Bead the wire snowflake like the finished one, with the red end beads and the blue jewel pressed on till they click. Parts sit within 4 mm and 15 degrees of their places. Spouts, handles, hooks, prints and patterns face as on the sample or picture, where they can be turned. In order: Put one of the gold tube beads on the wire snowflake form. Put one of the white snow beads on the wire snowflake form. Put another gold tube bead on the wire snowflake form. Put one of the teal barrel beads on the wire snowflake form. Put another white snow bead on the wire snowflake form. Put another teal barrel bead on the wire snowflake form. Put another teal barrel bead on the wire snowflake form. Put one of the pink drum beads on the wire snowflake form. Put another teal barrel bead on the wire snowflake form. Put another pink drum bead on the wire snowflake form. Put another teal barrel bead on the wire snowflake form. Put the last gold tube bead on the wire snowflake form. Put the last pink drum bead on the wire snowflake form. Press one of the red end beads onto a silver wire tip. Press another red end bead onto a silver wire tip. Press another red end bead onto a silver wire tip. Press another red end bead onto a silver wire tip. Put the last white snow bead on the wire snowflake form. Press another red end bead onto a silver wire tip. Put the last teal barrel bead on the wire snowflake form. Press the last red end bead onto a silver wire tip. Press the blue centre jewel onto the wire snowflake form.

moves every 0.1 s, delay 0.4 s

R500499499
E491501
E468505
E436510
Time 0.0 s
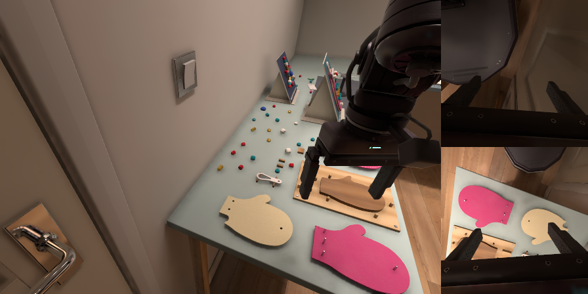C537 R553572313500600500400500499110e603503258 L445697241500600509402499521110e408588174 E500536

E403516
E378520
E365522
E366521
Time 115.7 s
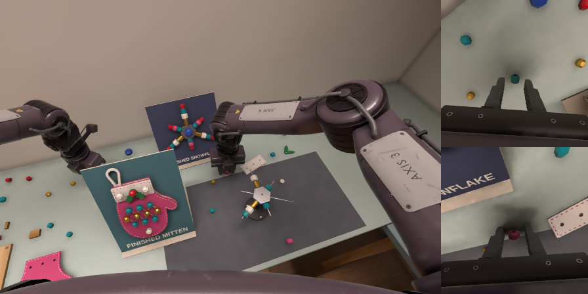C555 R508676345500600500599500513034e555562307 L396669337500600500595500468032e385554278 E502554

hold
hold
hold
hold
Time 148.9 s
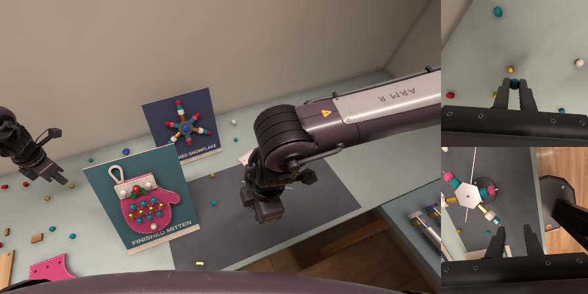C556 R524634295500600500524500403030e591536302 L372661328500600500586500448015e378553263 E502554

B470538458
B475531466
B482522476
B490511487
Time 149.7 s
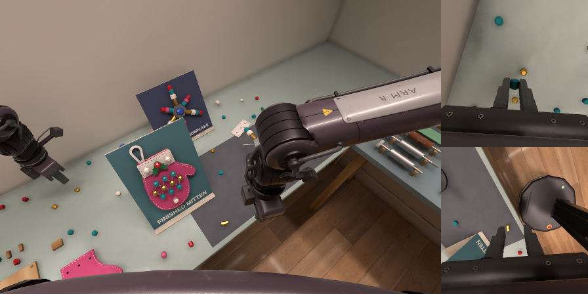C555 R525634297501600500524500403030e594536301 L373662329500600500586500448015e380553266 E502554

hold
hold
hold
hold
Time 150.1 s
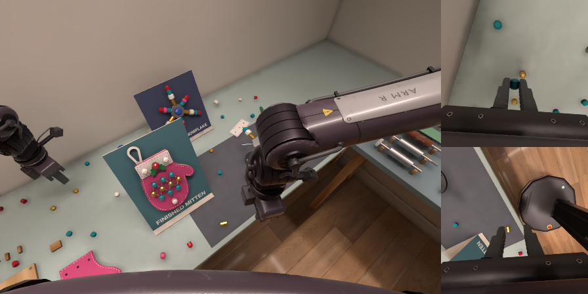C556 R525635296500600500524500403030e592536298 L373662329500600500586500448015e377553265 E502554

hold
hold
hold
R500499498 L500499498
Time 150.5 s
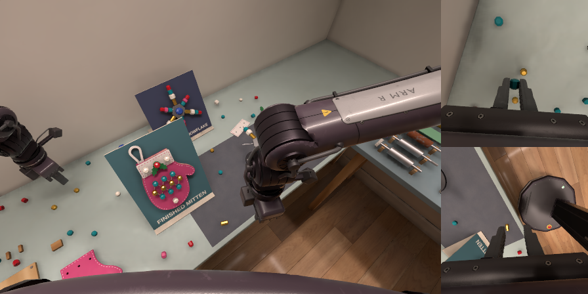C555 R525634296500600500524500403030e592536299 L373662329500600500586500448015e378553265 E502554

hold
hold
hold
hold
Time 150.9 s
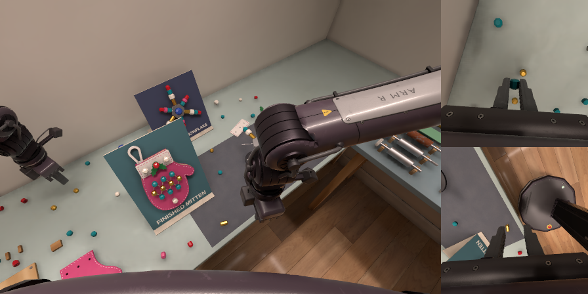C555 R525634296500600500524500403030e592536299 L373662329500600500586500448015e378553265 E502554

hold
hold
hold
hold
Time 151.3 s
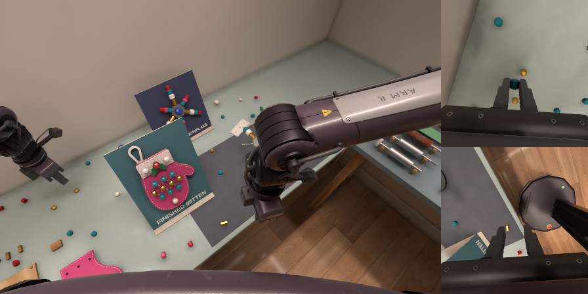C555 R525634296500600500524500403030e592536299 L373662329500600500586500448015e378553265 E502554

hold
hold
hold
hold
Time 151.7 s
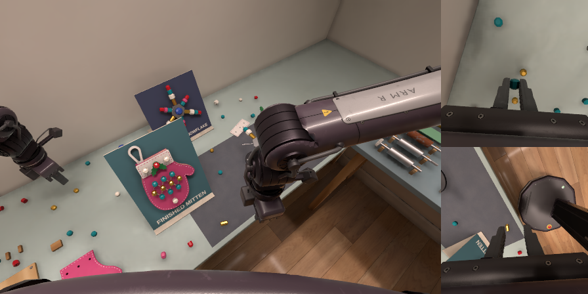C555 R525634296500600500524500403030e592536299 L373662329500600500586500448015e378553265 E502554

hold
hold
hold
hold
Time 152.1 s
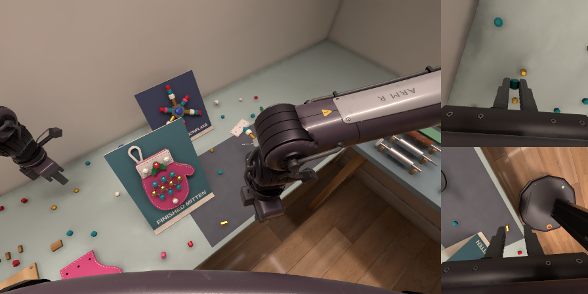C555 R525634296500600500524500403030e592536299 L373662329500600500586500448015e378553265 E502554

hold
hold
hold
hold
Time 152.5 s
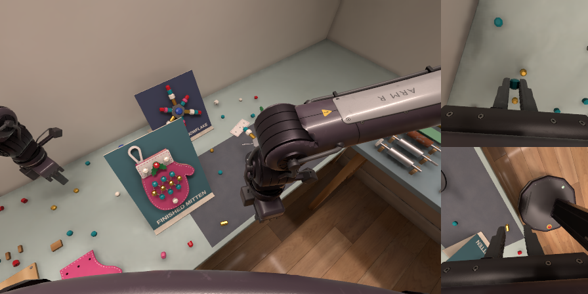C555 R525634296500600500524500403030e592536299 L373662329500600500586500448015e378553265 E502554

hold
hold
hold
hold
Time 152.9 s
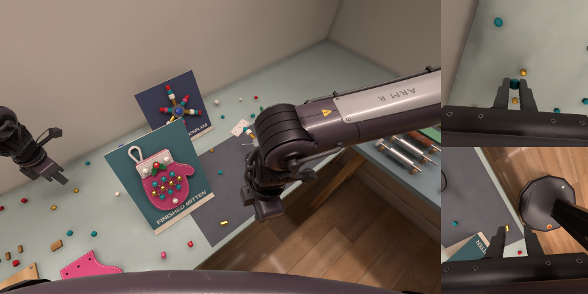C555 R525634296500600500524500403030e592536299 L373662329500600500586500448015e378553265 E502554

hold
hold
hold
hold
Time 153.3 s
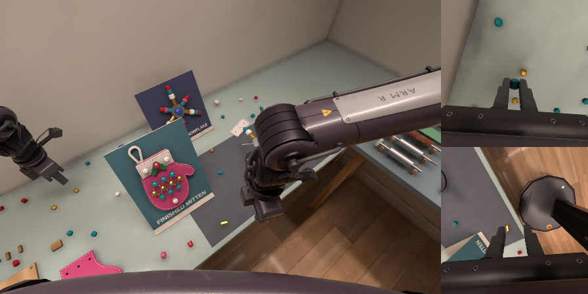C555 R525634296500600500524500403030e592536299 L373662329500600500586500448015e378553265 E502554

hold
hold
hold
hold
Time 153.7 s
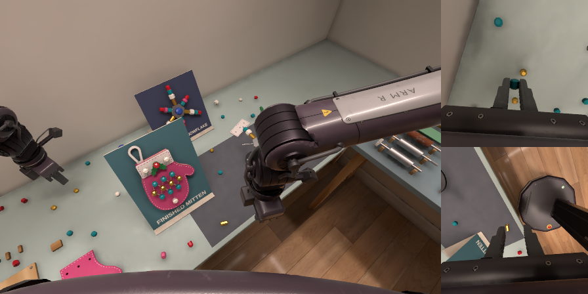C555 R525634296500600500524500403030e592536299 L373662329500600500586500448015e378553265 E502554

hold
hold
hold
hold
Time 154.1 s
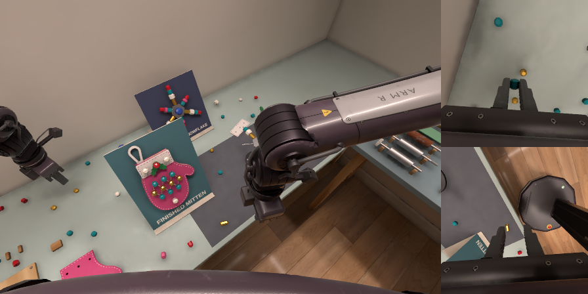C555 R525634296500600500524500403030e592536299 L373662329500600500586500448015e378553265 E502554

hold
hold
hold
hold
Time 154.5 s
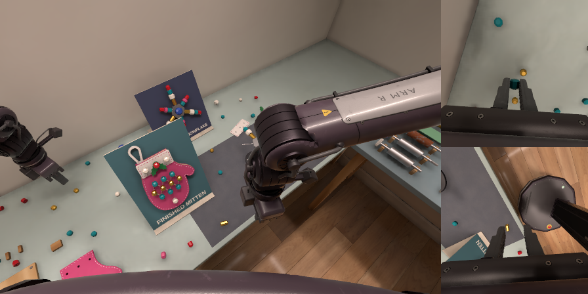C555 R525634296500600500524500403030e592536299 L373662329500600500586500448015e378553265 E502554

hold
hold
hold
hold
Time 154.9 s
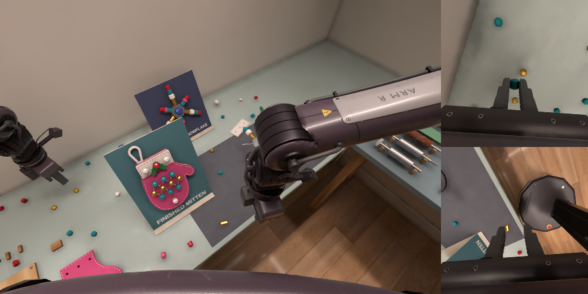C555 R525634296500600500524500403030e592536299 L373662329500600500586500448015e378553265 E502554

hold
hold
R497505499 L508498503
R493512500 L516497508
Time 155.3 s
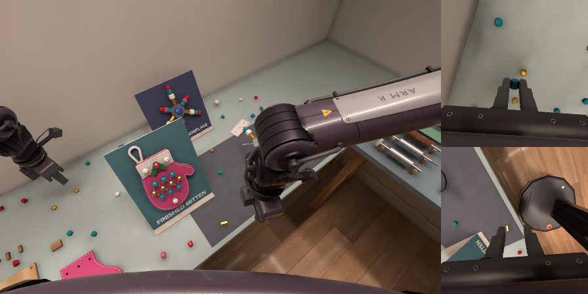C555 R525634296500600500524500403030e592536299 L373662329500600500586500448015e378553265 E502554

R487523502 L529493515501501500500
R482532503 L542490522502503499500
R478538502500499500500 L551486526502505498500
R476541502 L554484527502506498500
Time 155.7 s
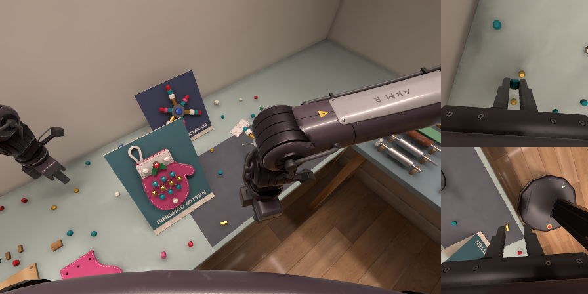C555 R523636296500600500524500403030e591537300 L375661330500600500586500448015e378553266 E502554

R477541502e468527508 L556482527503507498500
R480538502e471524505 L557482526503509498500
R486530501 L556482526502511498500
R492521501 L556483526502512498500e526493532
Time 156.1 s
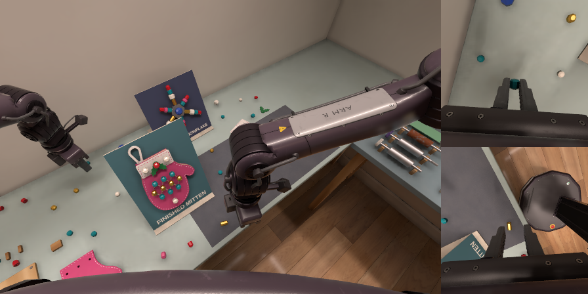C555 R515651297501600499525499403030e581546305 L393657340502600502583500444015e381552272 E502554

R496513500 L557484526502513499500
R499507499 L557486525501515499500
R501503499 L557487524501516499500
L556488524501516499500
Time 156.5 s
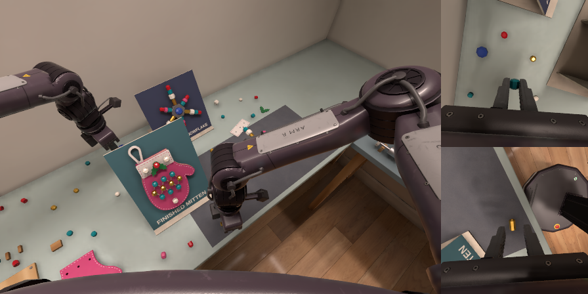C555 R507666298501600500525499403030e569557307 L418650352506600505574499432015e389551283 E502554

L557488524501516500500
L558489523500515500500
L559490522500513500500
L559492518501511499500
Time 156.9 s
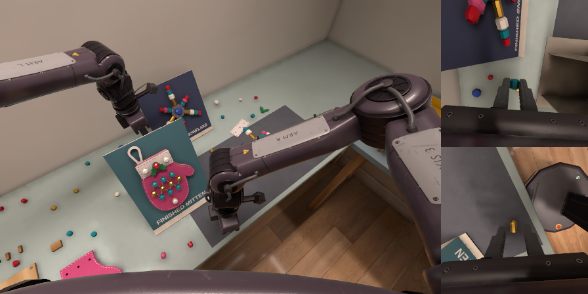C556 R506670298501600500525500403030e567560307 L442644364508600505556500417015e403548296 E502554

L561496507502508498500
R500499499 L561501494502506497500
L558506481502507495500
L555511472502509493500
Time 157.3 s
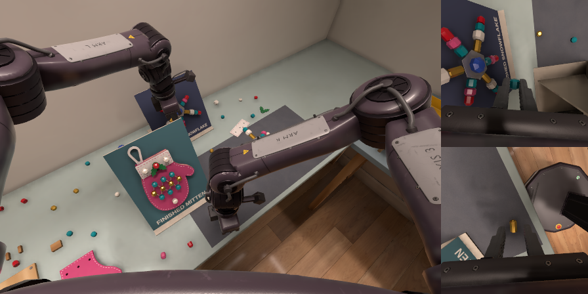C556 R505670298500600500525500403030e566560307 L467640375510599503537499407015e426548307 E502554

L551514468502509493500
L545515468501508494500
L534514474500507495500
L524511482500505496500
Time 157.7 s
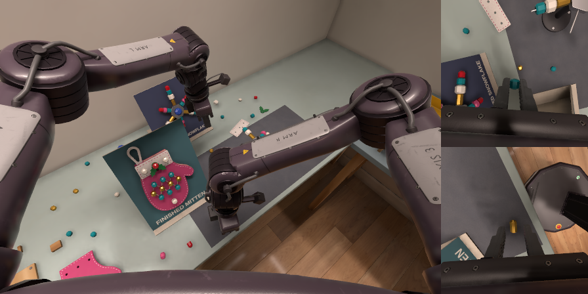C556 R505670298500600500525500403030e566560307 L493642371516599504526500403015e440550310 E502554

L514508489
L507505494501501499500
hold
L500500498500500500500
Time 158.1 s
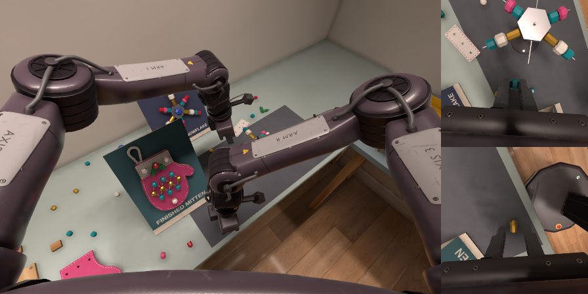C555 R505670298500600500525500403030e566560307 L511648360524597503515499401015e442554310 E502554

hold
hold
hold
hold
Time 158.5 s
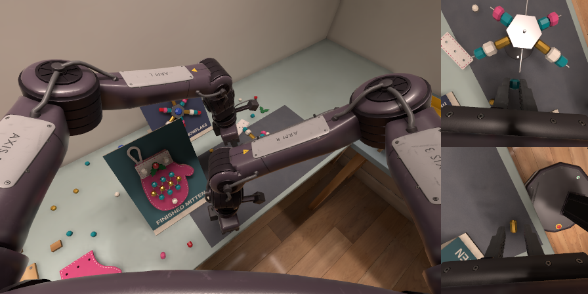C556 R505670298500600500525500403030e566560307 L514650358526597503513500401015e443556310 E502554

L498499498
hold
L499499499
hold
